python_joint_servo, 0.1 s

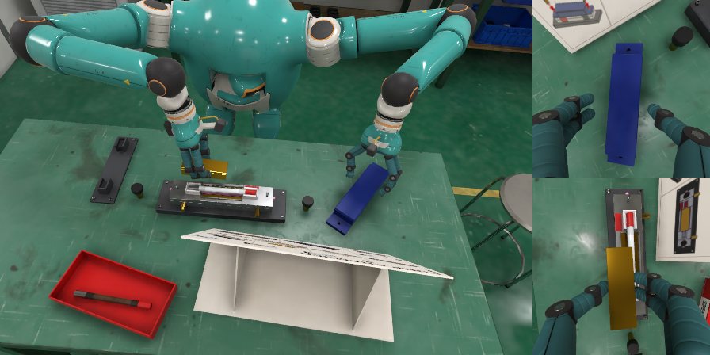R joints 134 62 -80 110 107 -76 77, 485 -42 119, 9 23 -97, 100 -1 9, 29, tips 0 -24 145, 12 23 146, -12 22 146. L joints 101 115 -63 129 -83 68 -82, 458 357 77, 33 -5 -94, -55 -82 -15, 74, tips 0 46 145, 12 -45 147, -12 -45 147. Torso joints 321. Base. Camera 971 96 757, -59 1 -81, -6 100 6
right.servo_j([2.339, 1.087, -1.393, 1.912, 1.874, -1.335, 1.340])
right.gripper.move(0.029)
right.move_thumb(0.000, -0.024, 0.145)
right.move_index(0.012, 0.023, 0.146)
right.move_middle(-0.012, 0.022, 0.146)
left.servo_j([1.770, 2.007, -1.107, 2.250, -1.450, 1.191, -1.426])
left.gripper.move(0.074)
left.move_thumb(0.000, 0.046, 0.145)
left.move_index(0.012, -0.045, 0.147)
left.move_middle(-0.012, -0.045, 0.147)
torso.move(0.321)
base.move(0.000, 0.000, 0.000)

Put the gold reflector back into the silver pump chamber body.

right.servo_j([2.351, 0.965, -1.434, 1.793, 1.847, -1.318, 1.333])
right.gripper.move(0.014)
right.move_thumb(0.000, -0.010, 0.140)
right.move_index(0.012, 0.012, 0.143)
right.move_middle(-0.012, 0.009, 0.142)
left.servo_j([1.768, 2.006, -1.110, 2.252, -1.452, 1.187, -1.425])
left.gripper.move(0.075)
left.move_thumb(0.000, 0.047, 0.145)
left.move_index(0.012, -0.046, 0.147)
torso.move(0.323)
